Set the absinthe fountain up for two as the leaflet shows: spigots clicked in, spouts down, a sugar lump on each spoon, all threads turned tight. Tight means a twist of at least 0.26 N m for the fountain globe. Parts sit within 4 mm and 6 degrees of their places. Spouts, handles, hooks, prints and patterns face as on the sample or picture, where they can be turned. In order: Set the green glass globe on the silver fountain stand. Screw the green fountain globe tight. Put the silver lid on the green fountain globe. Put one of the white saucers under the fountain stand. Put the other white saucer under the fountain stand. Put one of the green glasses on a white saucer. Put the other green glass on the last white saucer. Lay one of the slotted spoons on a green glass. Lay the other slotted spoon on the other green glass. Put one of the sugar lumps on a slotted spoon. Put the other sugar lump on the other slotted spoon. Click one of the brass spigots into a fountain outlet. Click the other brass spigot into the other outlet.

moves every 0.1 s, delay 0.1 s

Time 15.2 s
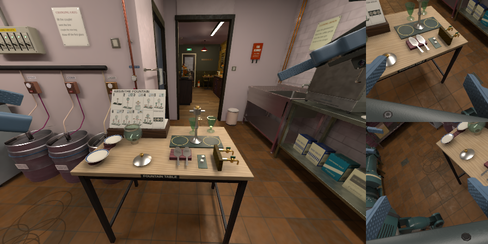C525 R552503315413547516532529590110e620538267 L438516293550551570578510438110e366548253 E506524

hold
R500498500 L500498500
R500494500e500494500 L500494500e500494500
R500488500e500488500 L500488500e500489502
R500483500e500483500 L500483500e500483501
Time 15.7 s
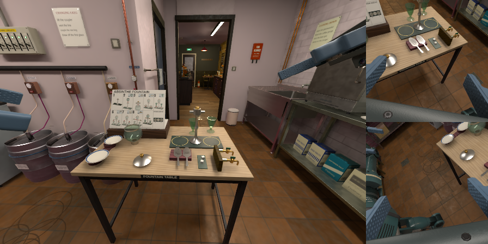C525 R552502315413547516532529590110e620538267 L438516293550551570578510438110e366548253 E506524

R500479500e499479501 L500478500e499477496
R500475500e498477502 L500475500e499473492
R500477500e499478501 L500477500e499476495
R500480500e500480500 L500480500e500480500
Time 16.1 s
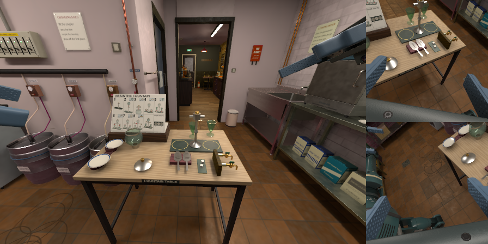C525 R552501315413547516532529590110e619537268 L438514293550551570578510438110e365546251 E506524

R500481500e500481500 L500481500e500481501
R500481500e500481500 L500482500e500482501
R500482500e501482499 L500482500e500482502
R500481500e501481499 L500481500e500481502
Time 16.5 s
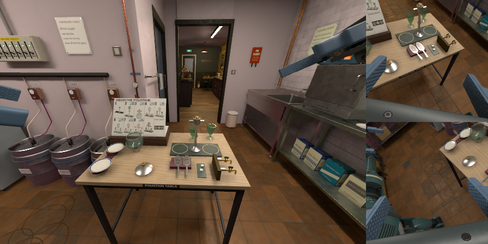C525 R552501315413547516532529590110e620538268 L438514293550551570578510438110e365547251 E506524

R500480500e500480499 L500480500e500480502
R500480500e500480500 L500479500e500479500
R500480500e500480500 L500479500e500479499
R500480500e500480500 L500481500e500481501
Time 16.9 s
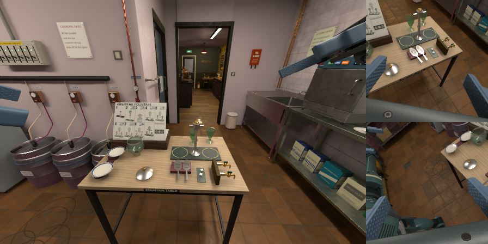C525 R552501315413547516532529590110e620537268 L438514293550551570578510438110e365546251 E506524

R500480500e500480500 L500481500e500481501
R500480500e500480500 L500481500e500481500
R500481500e500481500 L500481500e500481500
R500482500e500482500 L500481500e500481501
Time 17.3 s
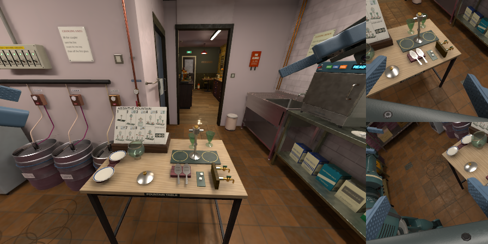C525 R553501315413547516532529590110e620537268 L438514293550551570578510438110e365546251 E506524

R500484500e501483499 L500483500e501484504
R500488500e503485497 L500488500e501490509
R500494500 L500494500e501495506
hold
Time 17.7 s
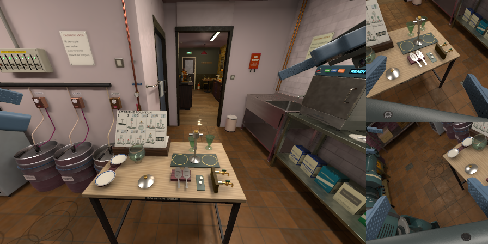C525 R552503315413547516532529590110e620539267 L438516293550551570578510438110e366549253 E506524

hold
L500499500
hold
hold
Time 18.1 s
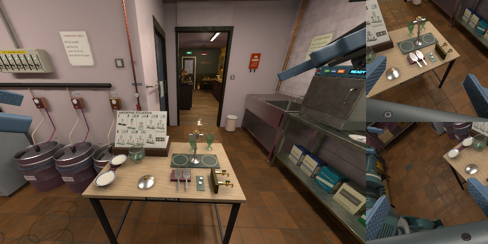C525 R552503315413547516532529590110e620538267 L438516293550551570578510438110e366549253 E506524

B503499500
B510498501
B520496502
B531494503
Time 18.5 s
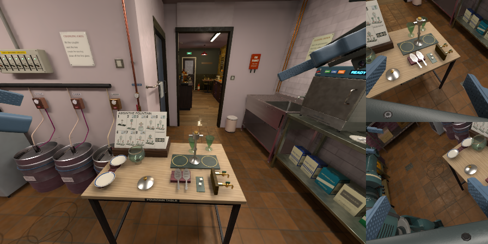C525 R552503315413547516532529590110e620538266 L438516293550550570578510438110e365549253 E506524

B540493503
B548491504
B555490505
B560489505
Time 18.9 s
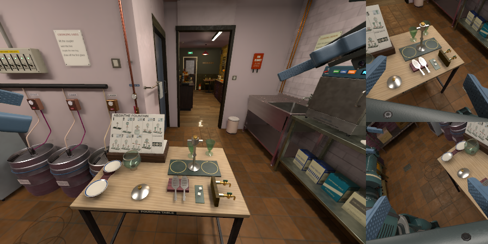C525 R552503315413547516532529590110e621538267 L438516293550550570578510438110e366549254 E506524

B563488505
B565488506
B565488506
B563488505
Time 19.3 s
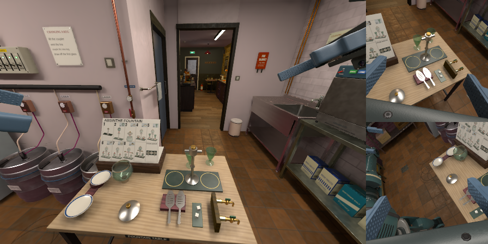C525 R552503315413547516532529590110e620538267 L438516293550551570578510438110e366548253 E506524

B560489505
B556490505
B551491505
B543492504
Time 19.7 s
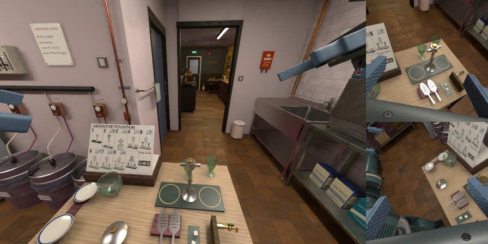C525 R552503315413547516532529590110e620538266 L438516293550551570578510438110e366548253 E506524

B534493503
B525495502
B515497501
B506499500
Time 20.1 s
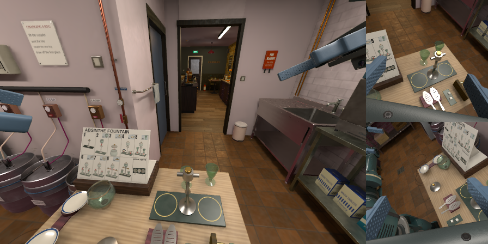C525 R552503315413547516532529590110e620538266 L438516293550551570578510438110e365548253 E506524

hold
hold
hold
hold
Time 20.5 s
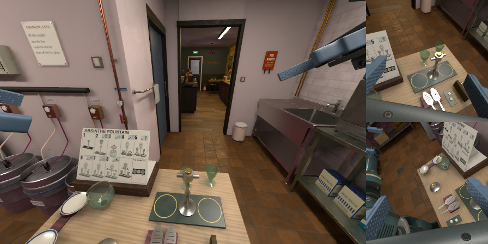C525 R552503315413547516532529590110e620538267 L438516293550551570578510438110e366548253 E506524

hold
hold
hold
E506510
E521535
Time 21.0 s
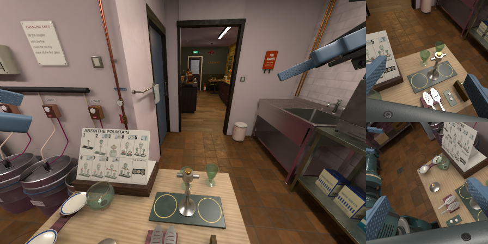C525 R553503315413547516532529590110e620538267 L438516293550551570577510438110e366548253 E506524

E538565
E549585
E548583
E534559
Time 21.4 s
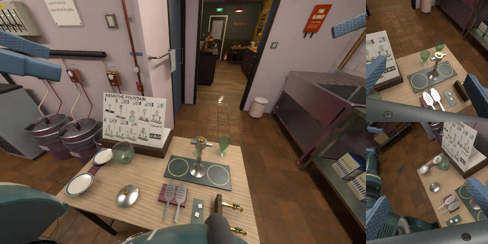C543 R568496305417547531548529583110e626531246 L451509305562551560565510425110e373541279 E517542

hold
hold
hold
hold
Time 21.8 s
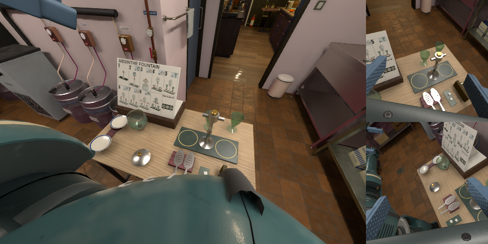C549 R572494302420547536553529580110e626529239 L456506309565551556560510421110e376539287 E520549

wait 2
R501506499499502499500 L500502503499498499500
R503513498498504498500 L499504506498496498500
R507523497496507497500 L499507510497493497500
R510532495495509496500 L499509515496491496500
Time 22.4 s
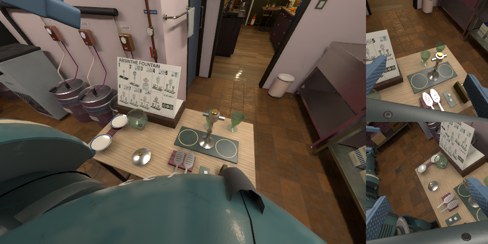C549 R573496301421549538556529578110e627530237 L456507310565550557562508422110e377540289 E520549

R512542493494512495500 L499512519494488494500
R514548493492515494500 L498515522493485493500
R515550492491515493500 L497517523493484493500
R515550491492515493500 L496518522493484493500
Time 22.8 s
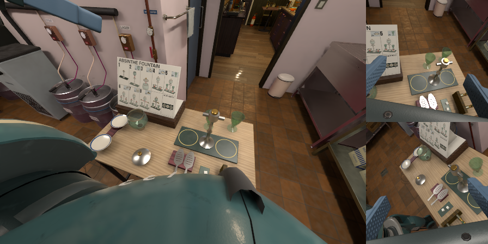C549 R578514299433558546571531563110e631535223 L456512318558550564576496435110e378544292 E520549

R515551491492515493500 L496518522493484493500
R515551490492515493500 L496518521493484494500
R515551490491515493500 L495519521493484494500
R515550490491515493500 L495520521493484493500
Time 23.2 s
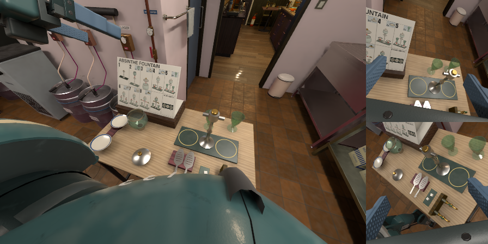C549 R585536295451570552586529541110e631538206 L454520328547552571588481456110e380549293 E520549

R515550490492516493500 L495521520493484493500
R516550490492516493500 L495521519493484494500
R516550489492515493500 L495521519493484494500
R515550489492515493500 L494521519493484493500
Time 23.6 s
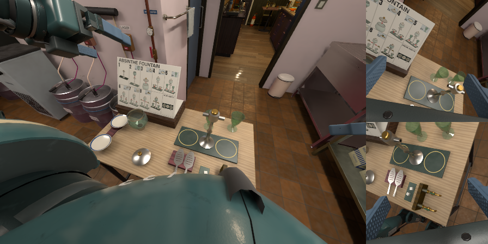C549 R592558290472581552596524515110e628538194 L452529337534556575593468481110e381553293 E520549

R515550489492515493500 L494522518493484493500
R515549489491515493500 L494522517493484494500
R515549489491516493500 L493522516493484494500
R515548489492515494500 L493523516493484494500
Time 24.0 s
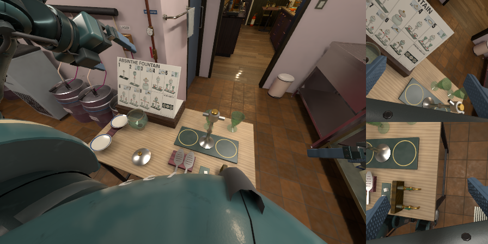C549 R599583285495590543598512487110e628538190 L449540346520562576590457511110e380552292 E520549

R513542490493513494500 L493523515493484494500
R511534492494511495500 L493522514493484494500
R508524494496508496500 L493523514493484494500
R505516496498505497500 L493523514494484494500
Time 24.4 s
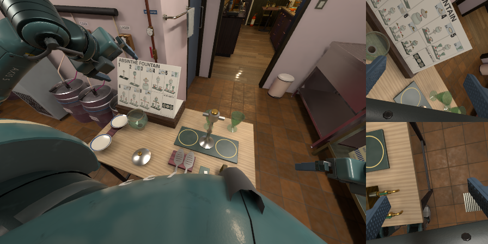C549 R604600281508593535595503469110e628540193 L446549352509568572581452534110e379549292 E520549

R502508498499502499500 L493523513494484494500
L493522512493484494500
L493523511493484494500
L492523511493484494500
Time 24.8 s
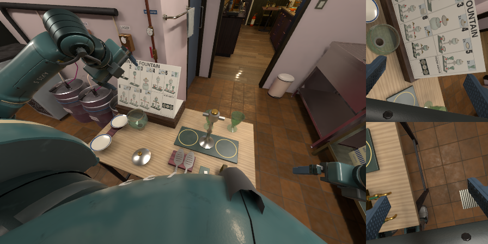C549 R605604280512594532594500465110e628542194 L443559358499575566565450558110e383554296 E520549

L492523511493483494500e505504506
L492523510493483494500e504502505
L492522509494484495500e506507505
L493523509494484494500e509511506
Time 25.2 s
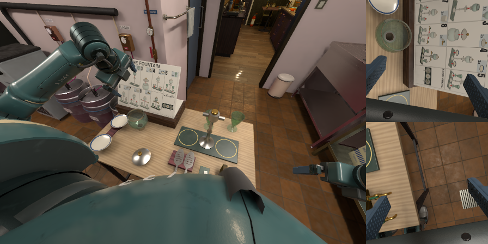C549 R605604280512594532594500465110e628541194 L439571364490583555540453579110e387559300 E520549

L493522509493484494500e505504505
L492522508493484494500e503500504
L492522508494483494500
L493522507494483494500
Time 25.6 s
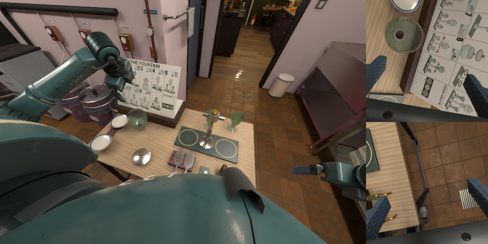C549 R605604280512594532594500465110e628542194 L436580367485589543514459590110e389561302 E520549

L493522507494484495500
L493522506494484495500
L494522506494483494500
L494522506494483494500
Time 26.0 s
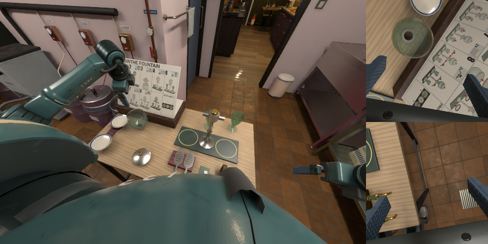C549 R605604280512594532594500465110e628541194 L433590370484594530488468594110e393566304 E520549

L494522506494484494500
L495522505495484494500
L495522505495483494500
L496522505494483494500
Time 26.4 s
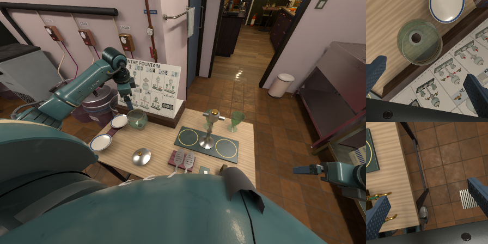C549 R605604280512594532594500465110e628541194 L430600373487598518461478590110e396570305 E520549

L496522505495483494500
L497522505495484494500
L498523505495484494500
L498523505495484495500
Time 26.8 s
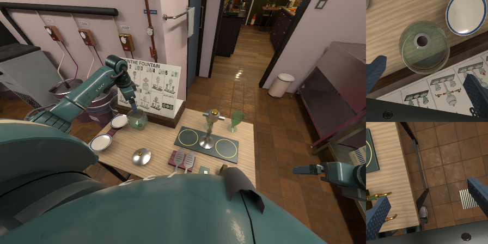C549 R605604280512594532594500465110e628541194 L429610375493600507438491578110e400574306 E520549

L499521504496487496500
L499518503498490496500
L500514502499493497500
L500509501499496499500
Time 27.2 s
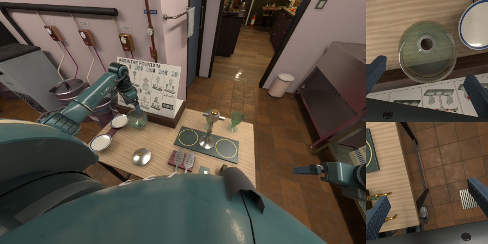C549 R605604280512594532594500465110e628541194 L428618377499600501425499566110e403576307 E520549

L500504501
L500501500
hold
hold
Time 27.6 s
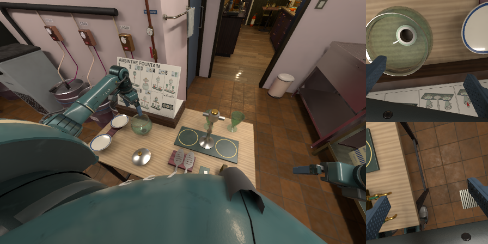C549 R605604280512594532594500465110e628541194 L428620377500600500423500564110e404577307 E520549

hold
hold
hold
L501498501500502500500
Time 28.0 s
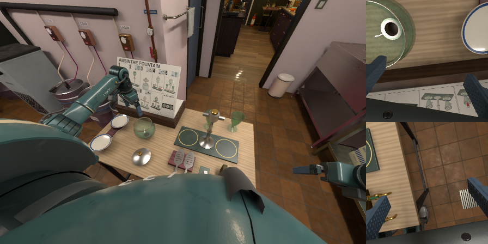C549 R605604280512594532594500465110e628541194 L428620377500600500423500564110e404577307 E520549

L502496501500504501500
L503493501499507502500
L504490501499509502500
L505487502499512503500
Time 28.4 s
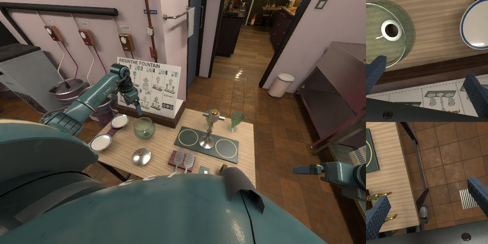C549 R605604280512594532594500465110e628541194 L429618378498600499428499570110e404576308 E520549

L506484502499515504500
L507483502499517504500
L506482503499518505500
L506483503498518505500
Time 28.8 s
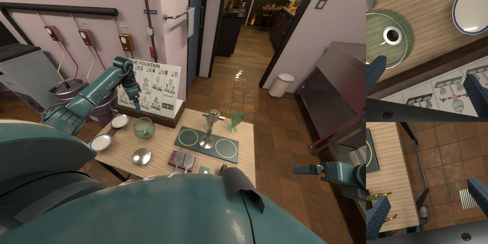C549 R605604280512594532594500465110e628541194 L432610379491600500449496586110e406572312 E520549

L507484502497518504500
L506484502497518504500e500483508
L506484502498519504500e497479508
L505485501497518504500e497478507
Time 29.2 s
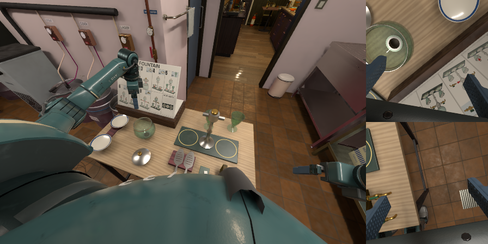C549 R605604280512594532594500465110e628542194 L434604379485599499472497596110e408568315 E520549

L506487501497518503500e499479508
L504487502497518503500e500483506
L505488501496518503500e502484506
L505488501496518503500e503485506
